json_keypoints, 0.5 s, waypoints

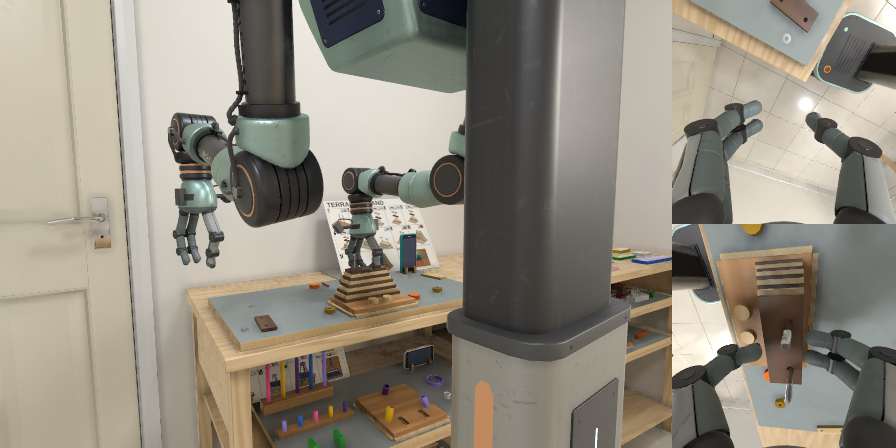R 456 -230 101, -11 1 -99, 98 -14 -11, 42, tips 0 -31 129, 12 29 131, -12 29 132. L 436 199 191, 0 0 -100, -96 -27 0, 48, tips 0 33 146, 12 -32 146, -12 -32 146. Base. Camera -319 422 326, 81 -58 -10, -59 -81 -2
{"right": {"points": [469.9, -231.0, 220.5, 425.8, -225.6, 104.7, 487.2, -234.2, 97.7], "thumb": [0.0, -30.5, 128.8], "index": [11.5, 29.0, 131.5], "middle": [-11.5, 28.9, 131.5]}, "left": {"points": [436.6, 198.7, 311.0, 403.4, 190.0, 191.1, 468.9, 208.2, 190.9], "thumb": [0.0, 33.2, 145.7], "index": [11.5, -31.9, 146.3], "middle": [-11.5, -31.8, 146.3]}, "base": [0.0, 0.0, 0.000]}

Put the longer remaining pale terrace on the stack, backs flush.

{"right": {"points": [470.3, -232.3, 243.6, 426.2, -227.0, 127.9, 487.7, -235.6, 120.9], "thumb": [0.0, -30.2, 129.5], "index": [11.5, 29.3, 130.4], "middle": [-11.5, 29.2, 130.4]}, "left": {"points": [436.7, 198.7, 310.8, 402.9, 189.9, 190.9, 469.3, 208.3, 190.7], "thumb": [0.0, 33.3, 144.8], "index": [11.5, -32.2, 146.3], "middle": [-11.5, -32.1, 146.4]}, "base": [-0.1, 0.0, 0.000]}
